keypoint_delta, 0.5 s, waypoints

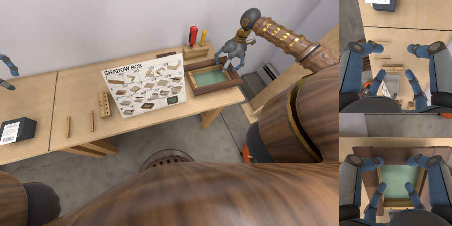R 372 632 637, 1 100 0, -49 1 -87, 85, tips 0 -53 179, 53 0 179, 0 52 179, -52 0 179. L -687 419 334, 0 100 0, -89 0 45, 86, tips 0 53 179, 53 0 178, 0 -53 179, -53 0 179. Base. Camera 743, 0 91 42, 100 0 0

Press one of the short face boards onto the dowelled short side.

R498516499498500497503501505t500500500i500500500m500500500r500500500 L500500499496500502504500498i500500500m500500500r500500500 B500500500
